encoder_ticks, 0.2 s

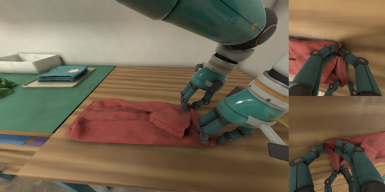R joints 66 63 -78 127 63 -65 -10, 352 -139 25, 13 21 -97, -6 98 20, 31, tips 0 -45 145, 12 4 147, -12 2 147. L joints 93 -10 -84 34 -102 85 -23, 473 -124 22, 10 22 -97, 5 -97 -22, 1, tips 0 13 147, 12 -5 148, -12 -6 148. Torso joints 483. Base. Head 6 36. Camera 195 9 255, 81 8 -58, 10 -100 0
2797,2759,1165,3493,2762,1313,1933,31,0,-45,145,12,4,147,-12,2,147,3105,1934,1088,2438,889,3015,1785,1,0,13,147,12,-5,148,-12,-6,148,483,0,0,2048,2112,2453

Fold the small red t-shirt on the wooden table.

2787,2760,1165,3483,2764,1335,1922,21,0,-34,145,12,-1,144,-12,-5,144,3106,1933,1089,2435,889,3014,1783,1,0,-3,139,12,8,142,-12,7,142,483,0,0,2048,2112,2453
